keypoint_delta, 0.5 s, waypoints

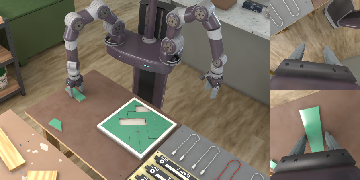R -300 1360 1491, 1 100 0, 70 -1 71, 66. L 499 1170 1332, 0 100 0, -22 0 98, 66. Base. Camera 1382, 4 66 75, 100 -6 0

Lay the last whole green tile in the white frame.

R500505500514499514487500487 L500500500 B500500500
